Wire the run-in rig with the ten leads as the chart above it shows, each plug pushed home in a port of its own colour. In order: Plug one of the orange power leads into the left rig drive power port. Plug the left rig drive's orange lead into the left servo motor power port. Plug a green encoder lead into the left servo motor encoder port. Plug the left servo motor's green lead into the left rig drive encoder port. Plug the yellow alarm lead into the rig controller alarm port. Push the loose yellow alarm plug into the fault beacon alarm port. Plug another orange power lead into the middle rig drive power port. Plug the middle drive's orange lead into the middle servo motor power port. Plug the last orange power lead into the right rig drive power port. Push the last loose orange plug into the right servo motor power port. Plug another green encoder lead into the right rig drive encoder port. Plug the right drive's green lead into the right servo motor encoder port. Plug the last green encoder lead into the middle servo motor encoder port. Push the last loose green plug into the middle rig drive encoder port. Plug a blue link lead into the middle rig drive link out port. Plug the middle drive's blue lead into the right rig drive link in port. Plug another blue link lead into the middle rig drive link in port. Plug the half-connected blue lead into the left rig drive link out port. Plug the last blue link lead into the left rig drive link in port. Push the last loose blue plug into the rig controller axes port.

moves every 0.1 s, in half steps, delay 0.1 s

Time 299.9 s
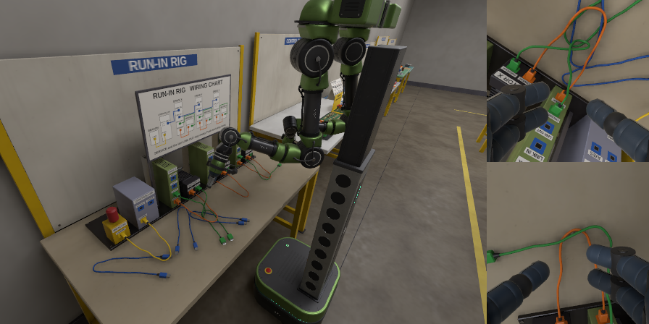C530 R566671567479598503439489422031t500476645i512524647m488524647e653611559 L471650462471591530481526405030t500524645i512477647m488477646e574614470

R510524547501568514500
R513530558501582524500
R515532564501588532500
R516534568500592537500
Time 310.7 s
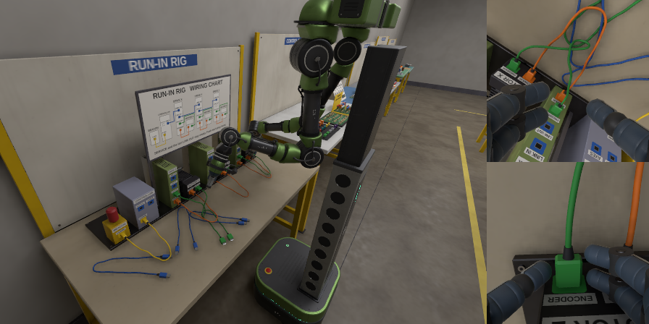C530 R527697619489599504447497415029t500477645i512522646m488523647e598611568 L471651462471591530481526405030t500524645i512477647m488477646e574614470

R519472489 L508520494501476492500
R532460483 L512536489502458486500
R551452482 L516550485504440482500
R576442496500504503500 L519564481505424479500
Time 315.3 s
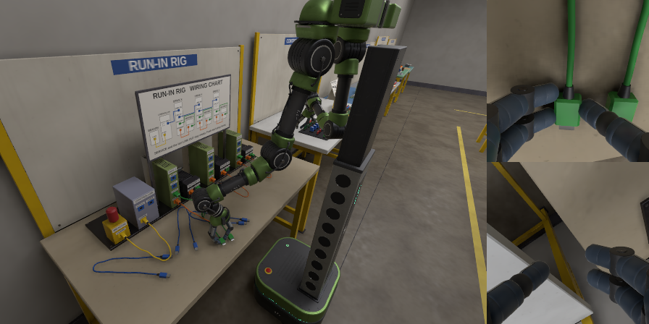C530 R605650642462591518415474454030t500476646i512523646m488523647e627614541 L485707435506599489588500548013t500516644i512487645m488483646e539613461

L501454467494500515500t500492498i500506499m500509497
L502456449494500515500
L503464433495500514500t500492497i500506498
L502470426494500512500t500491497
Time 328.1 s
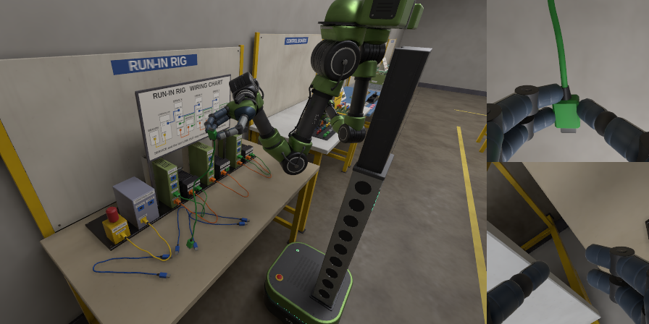C530 R621650631462591518415474454030t500476646i512523646m488523647e644614530 L485563393444535425580500440013t500516644i512487645m488483647e553613454

hold
hold
hold
hold
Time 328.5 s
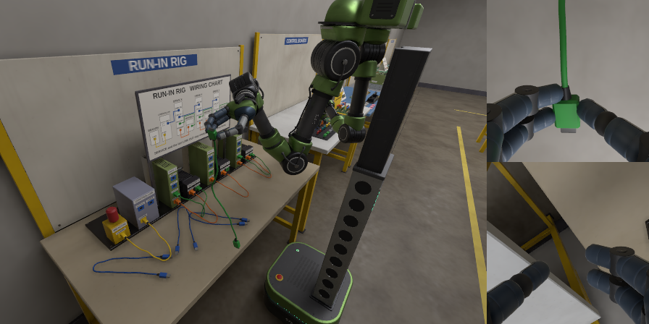C530 R621650631462591518415474454030t500476646i512523646m488523647e644614530 L485563393444535425580500440013t500516644i512487645m488483647e553613454

hold
hold
hold
hold
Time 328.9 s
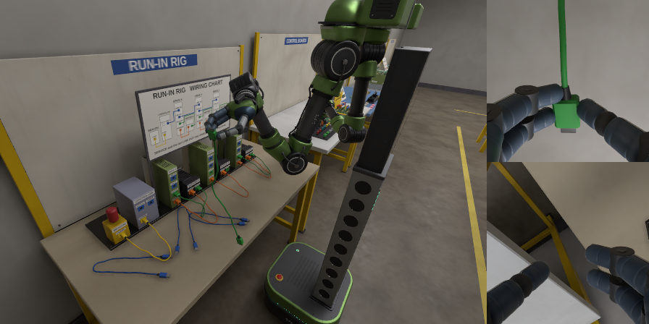C530 R621650631462591518415474454030t500476646i512523646m488523647e644614530 L485563393444535425580500440013t500516644i512487645m488483647e553613454

hold
hold
hold
hold
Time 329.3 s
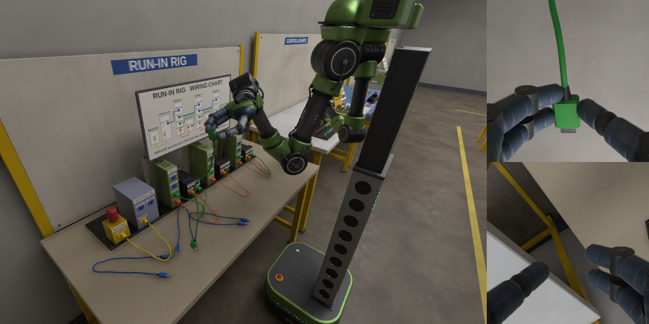C530 R621650631462591518415474454030t500476646i512523646m488523647e644614530 L485563393444535425580500440013t500516644i512487645m488483647e553613454

hold
hold
hold
L501502519499504498500
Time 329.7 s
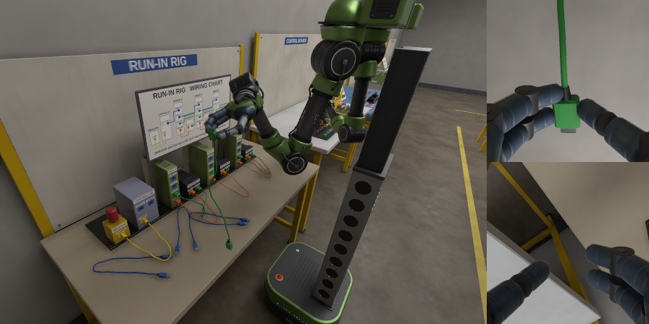C530 R621650631462591518415474454030t500476646i512523646m488523647e644614530 L485563393444535425580500440013t500516644i512487645m488483647e553613454

L498504541498510494500
L494508576494516489500
L493510605493522483500
L491514629489528481500
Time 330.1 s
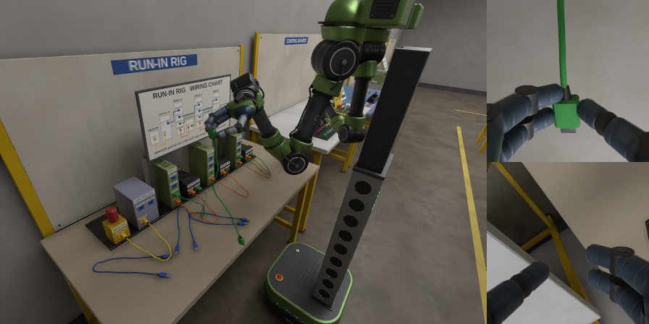C530 R621650631463591518415474454030t500476646i512523646m488523647e644614530 L484564400441535427577496436013t500516644i512487645m488483647e556614456

L490516644487532480500t500490496m500511496
L487518651486534481500t500488495i500508497m500512495
L487520654484536482500t500486495i500510497m500514495
L485520655481536481500t500486494i500510496
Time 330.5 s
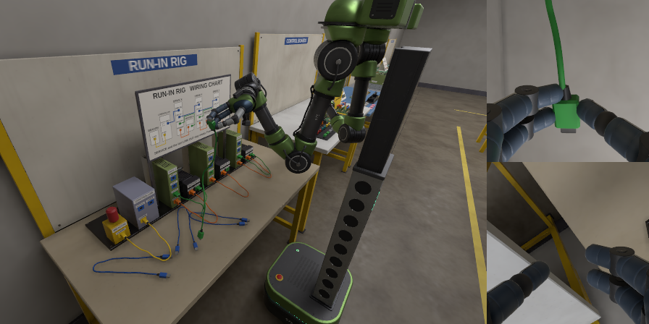C530 R621650631463591518415474454030t500476646i512523646m488523647e644614530 L482567423434537435565483425013t500516644i512487645m488483647e562615460

L485520655480536483500
L487520657478534484500
L487520657478534487500
L487520657476534488500
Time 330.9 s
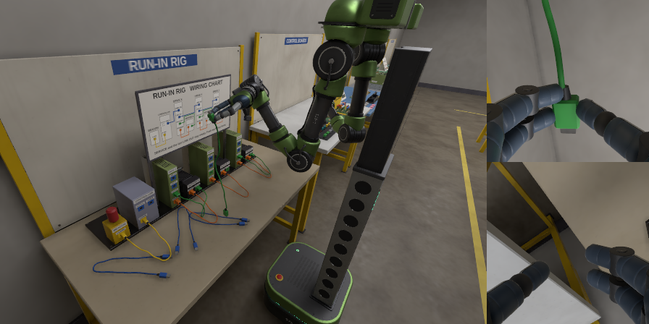C530 R622650631463591518415474454030t500476646i512523646m488523647e644614530 L479570447426537443548469418013t500515644i512488645m488483647e566615463

L484520656474534489500
L484520656474534489500
L484524654477534489500
L487546641496534488500
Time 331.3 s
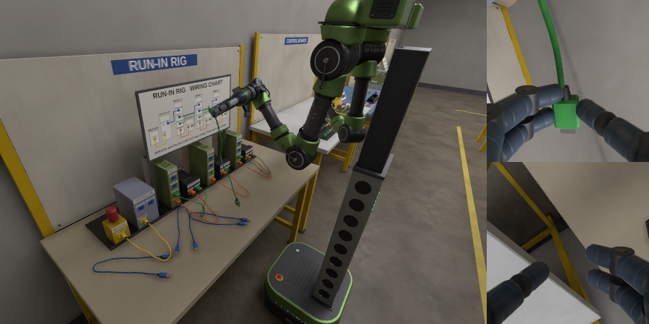C530 R622650631462591518415474454030t500476646i512523646m488523647e644614530 L476573472419535452531455416013t500515644i512488645m488483647e565614467

L490572622516534485500
L495606584539534481500
L500630547553534478500
L503646518561532475500
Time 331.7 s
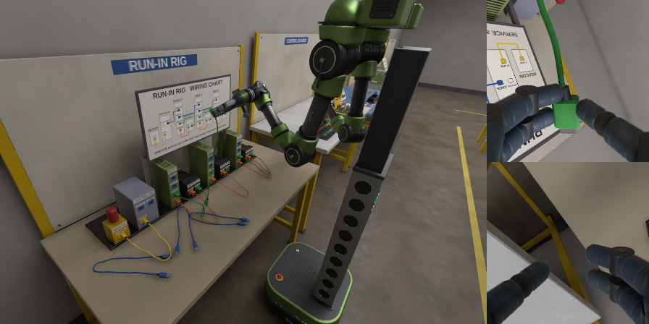C530 R622651631462591518415474454030t500476646i512523646m488523647e644614530 L474585491415544470512461409013t500515644i512488646m488483647e567615466

L508652504561530475500
L510654503547522473500
L513656508529514469500
L514656512514506465500
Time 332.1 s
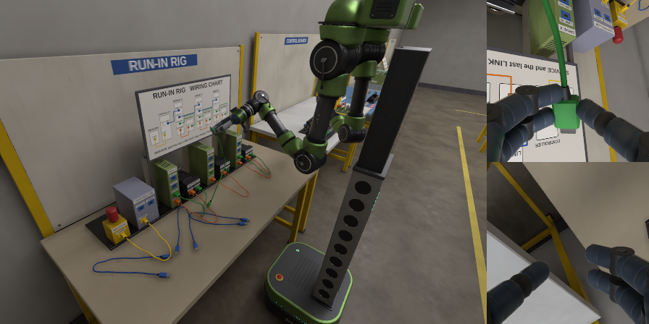C530 R622650631462591518415474454030t500476646i512523646m488523647e644614530 L475609493420560498494489401013t500515644i512488645m488483647e576615456

L516656515504502462500
L517656513500500460500
L517656510498500457500
L519654506498500447500
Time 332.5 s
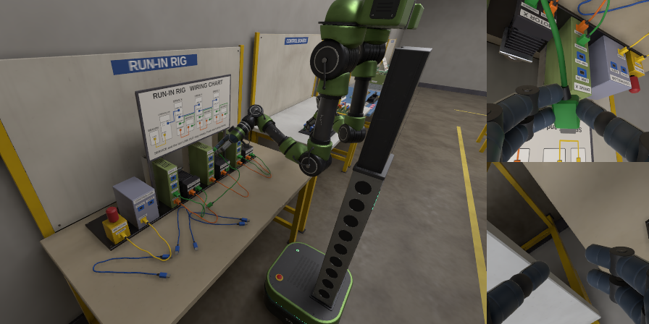C530 R622650631462591518415474454030t500476646i512523646m488523647e644614530 L477634495433574501491493401013t500515644i512488645m488483647e577615455

L520654503498500437500
L521652502498498430500
L528644507496500428500
L550612530496510444500
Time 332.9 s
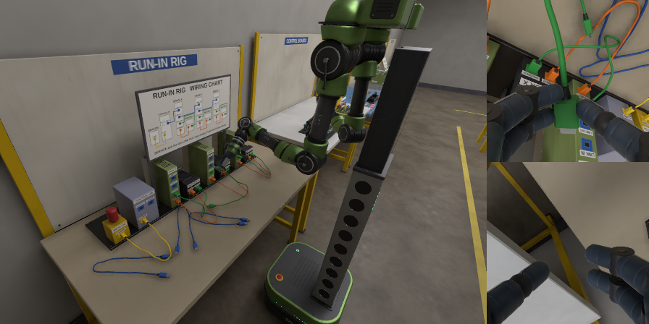C530 R622650631462591518415474454030t500476646i512523646m488523647e644614530 L481659496461592499490495401013t500515644i512488645m488483647e570615461

L574574557496520461500
L600542578498530477500
L614526587499536486500
L621524592503538490500
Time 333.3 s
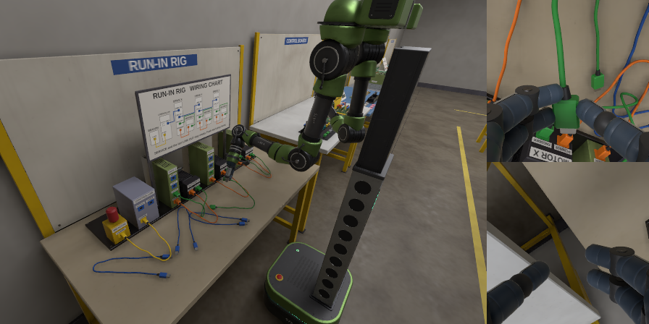C530 R621650631463591518415474454030t500476646i512523646m488523647e644614530 L492672505482598500478496402013t500515644i512488645m488483647e570615462

L622526594502540493500
L623528596502540493500
L621528597502540493500
L616524593502536493500
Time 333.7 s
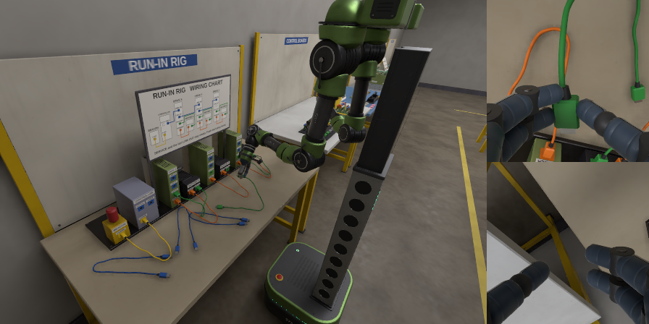C530 R622650631462591518415474454030t500476646i512523646m488523647e644614530 L511676520486599504458497409013t500515644i512488645m488483647e572615461

L607520585501534494500
L590516571501528494500
L569512553502522496500
L544506532
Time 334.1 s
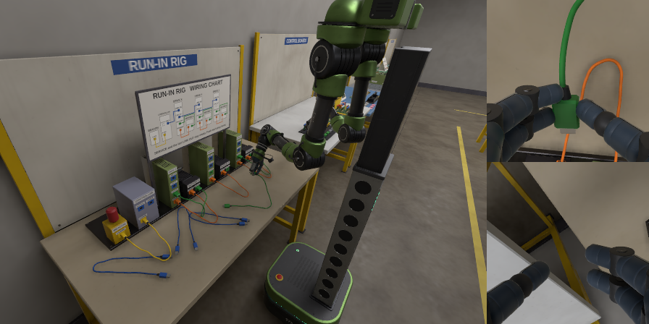C530 R622650631462591518415474454030t500476646i512523646m488523647e644614530 L527680533489599505443498418013t500515644i512488645m488483647e572615464

hold
hold
hold
hold
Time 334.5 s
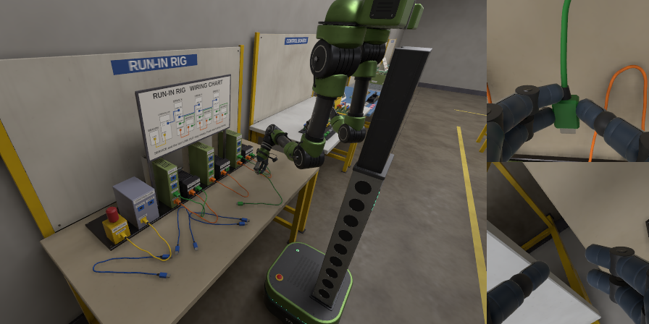C530 R622650631462591518415474454030t500476646i512523646m488523647e644614530 L531680536490599507440499420013t500515644i512488645m488483647e573615464

hold
hold
B501500500
B508500500
B522501499
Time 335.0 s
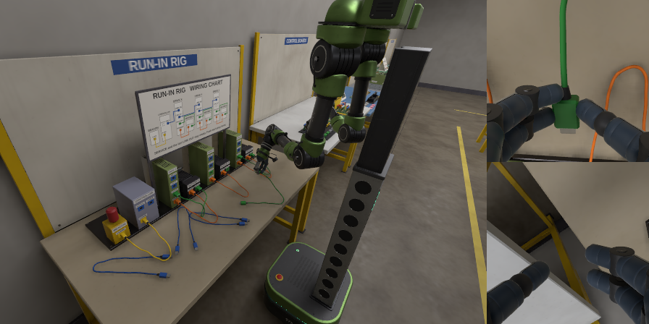C530 R622650631462591518415474454030t500476646i512523646m488523647e643614531 L531680536490599507440500420013t500515644i512488645m488483647e572615465

B535501499
B542502498
B541501498
L495502504499500498500 B533501499
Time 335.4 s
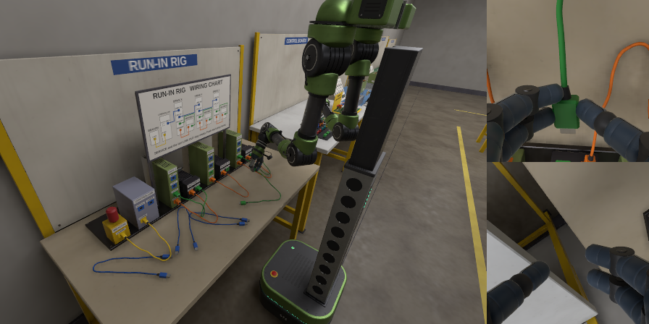C530 R611650639462591518415474454030t500476646i512523646m488523647e630614540 L520680544490599507439500420013t500515644i512488646m488483647e559615474

B518500500
hold
hold
hold
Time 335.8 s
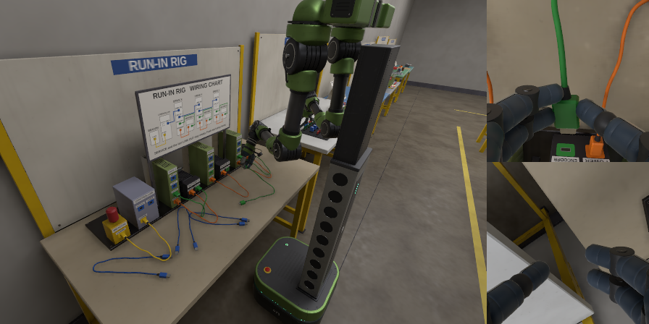C530 R605651644463591518415474455030t500476646i512523646m488523647e627614541 L514681549491599506439500421013t500515644i512488646m488483647e555615476

hold
hold
hold
hold
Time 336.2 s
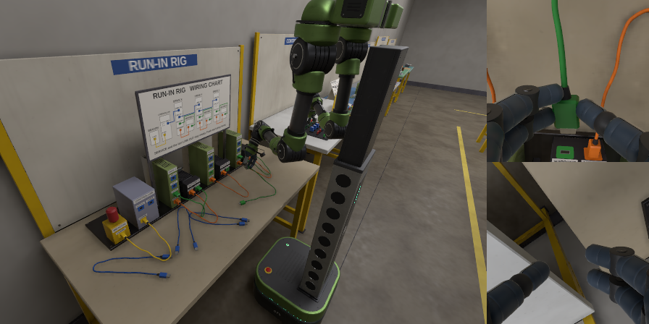C530 R606650643462591519415474455030t500476646i512523646m488523647e627614542 L515680548491599507439500421013t500515644i512488646m488483647e555615477

hold
L505496494
hold
hold
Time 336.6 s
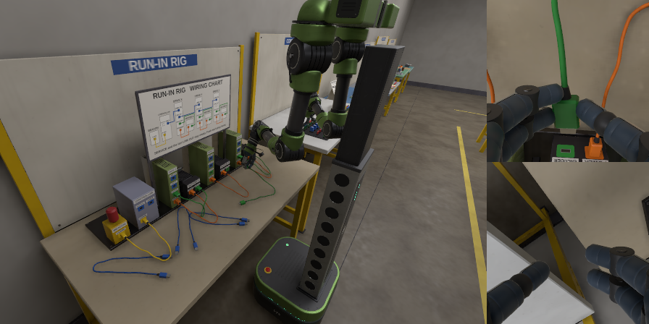C530 R605650643462591518415474455030t500476646i512523646m488523647e627614542 L514680549491599507439500421013t500515644i512488646m488483647e555615477

hold
hold
hold
hold
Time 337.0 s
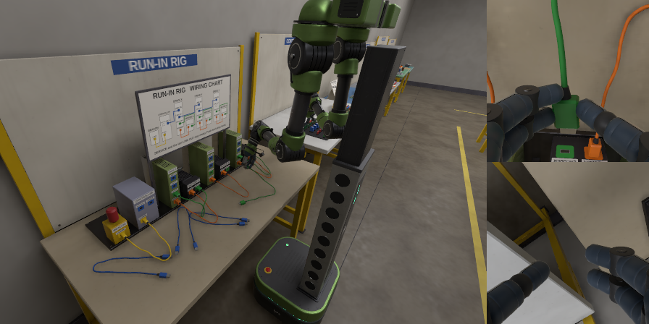C530 R605651643463591518415474455030t500476646i512523646m488523647e627614542 L514681549491599507439500421013t500515644i512488646m488483647e555615477

L486502508
L469512518
L447538532
L436568541
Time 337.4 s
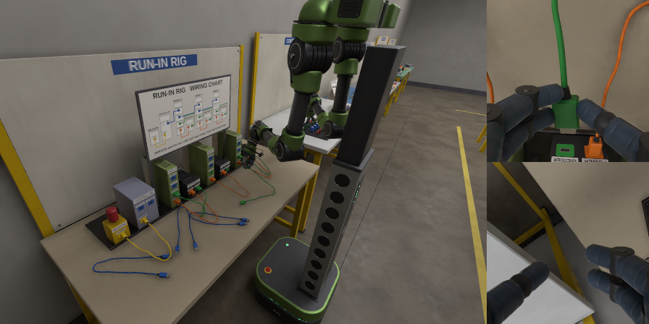C530 R605650643462591519415474455030t500476646i512523646m488523647e627614542 L512681550491599507439500421013t500515644i512488646m488483647e554615481

L428584547
L426584548
L432560546
L442534539
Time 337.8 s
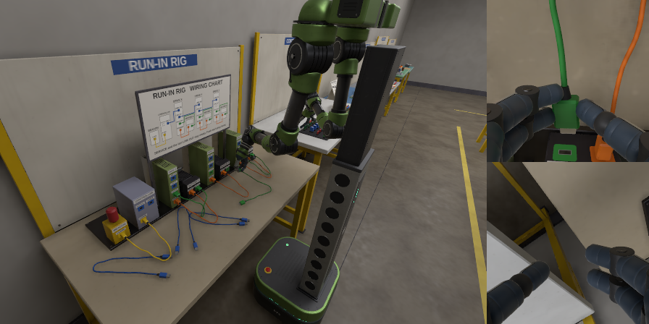C530 R605651643463591518415474455030t500476646i512523646m488523647e627614542 L500694558491599506439500421013t500515644i512488645m488483647e547612494

L462514526
hold
hold
hold
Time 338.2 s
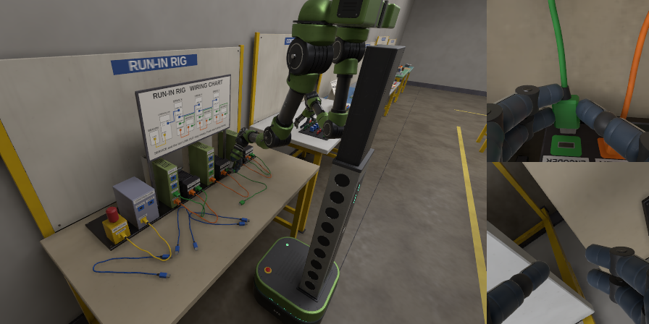C530 R605650643462591518415474455030t500476646i512523646m488523647e627614542 L494697562491599506439500421013t500515644i512488645m488483647e544609500

hold
hold
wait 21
L496498498502508493500
L492498499505516486500
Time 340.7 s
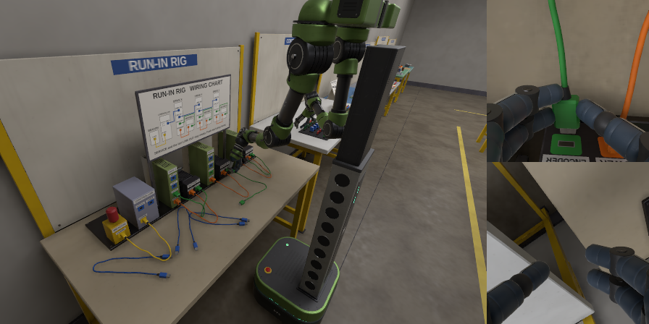C530 R605650643462591518415474455030t500476646i512523646m488523647e627614542 L494697562491599507439500421013t500515644i512488645m488483647e544609500

L486498498508522481500
L484498499508522481500
L484498499508518484500
L486498501506514488500
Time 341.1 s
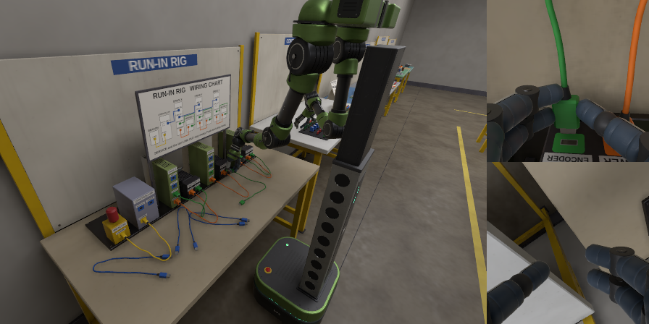C530 R605650643462591518415474455030t500476646i512523646m488523647e627614542 L492697562502599511431509428013t500515644i512488645m488483647e542610498

L486498505
L488498507
L488498507
L489498508
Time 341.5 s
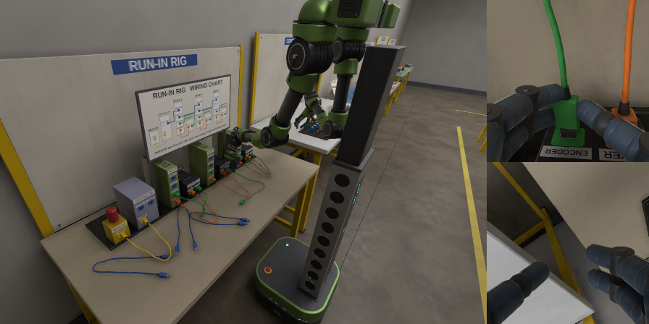C530 R605650643462591518415474455030t500476646i512523646m488523647e627614542 L490697564506599512429513431013t500515644i512488645m488483647e540609499

L487498510500500500500
L487498510
hold
hold
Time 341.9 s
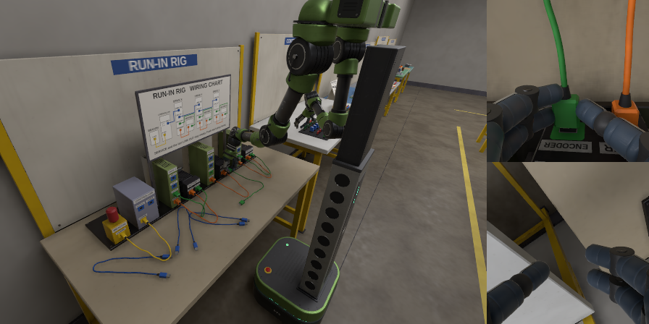C530 R605650643462591518415474455030t500476646i512523646m488523647e627614542 L489697564506599512429513431013t500515644i512487645m488483647e539608501

hold
hold
hold
hold
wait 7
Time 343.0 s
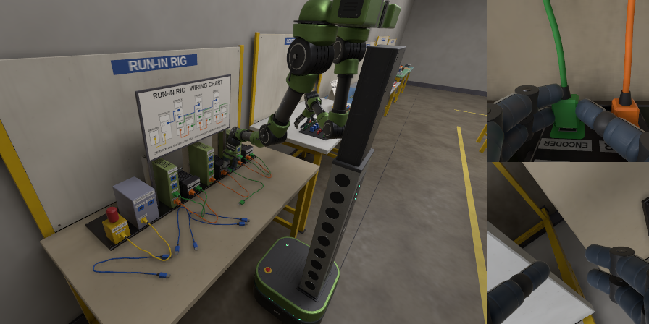C530 R605650643462591518415474455030t500476646i512523646m488523647e627614542 L489697565506599512429513431013t500515644i512487645m488483647e539608501

hold
L489498506
L484498509
L482498513
L481496514
L482496513
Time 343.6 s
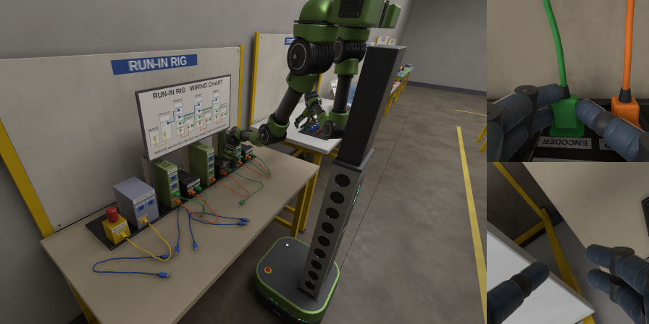C530 R606650643462591519415474455030t500476646i512523646m488523647e627614542 L488697565506599512429513431012t500515643i512487645m488483647e537607503

hold
L494496505
L500496500
L505498496
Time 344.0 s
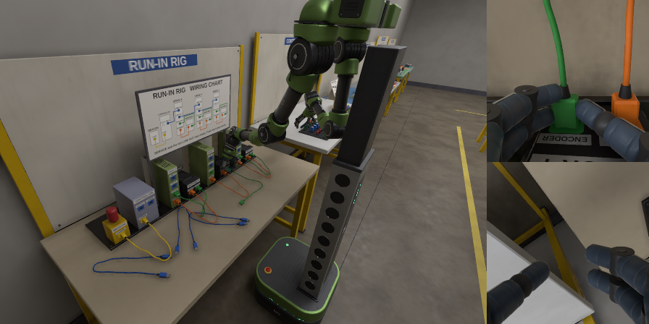C530 R606650643462591518415474455030t500476646i512523646m488523647e627614542 L488697565506599512428513431012t500515643i512487646m488483647e538607503

L508498494
hold
hold
Lt500488496i500509497m500514495
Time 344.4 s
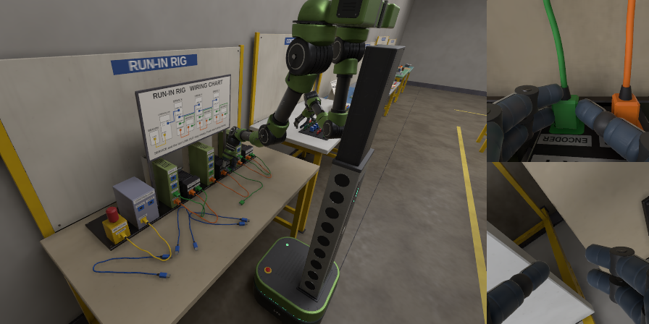C530 R605650643463591518415474455030t500476646i512523646m488523647e627614542 L488697565506599512429513431012t500515643i512487645m488483647e539608501

Lt500487495i500510496m500515494
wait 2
L502498496
L500498497t500492497i500505498m500509496
Lt500502500i500496500m500500498
Lt500509501i500489501m500494499
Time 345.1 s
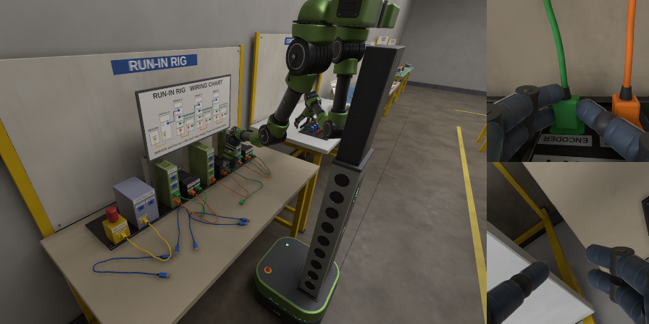C530 R605650643463591518415474455030t500476646i512523646m488523647e627614542 L488697565506599512429513431013t500516644i512487645m488483647e539608501

Lt500510502i500489501m500494500
Li500491501m500494500
Lt500504501i500496501m500497501
Li500499500m500499500
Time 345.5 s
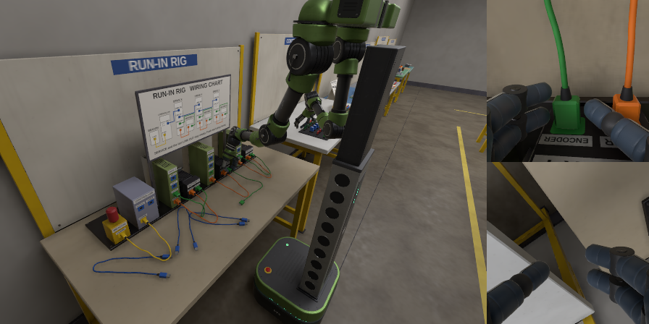C530 R606650643462591518415474455030t500476646i512523646m488523647e627614542 L488697565506599512429513431029t500523645i512477646m488476646e539608501

L500496497t500504500
L507484492t500504501
L516472485501500502500t500504501
L534460469505500504500
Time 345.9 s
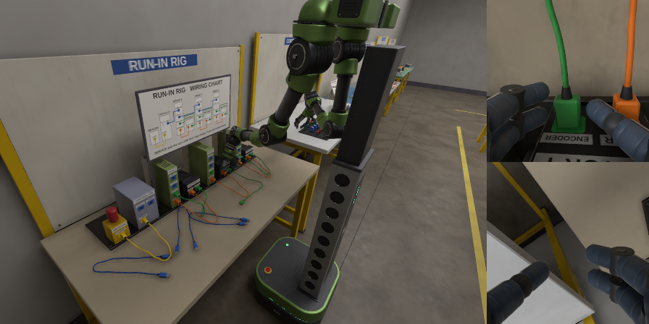C530 R605651643463591518415474455030t500476646i512523646m488523647e627614542 L489695565506599512429513431032t500526646i512476646m488476646e540609500

L550456453508496507500t500500499
L566458431512478513500t500499499
L574466415516454518500t500498500
L580472403522432519500
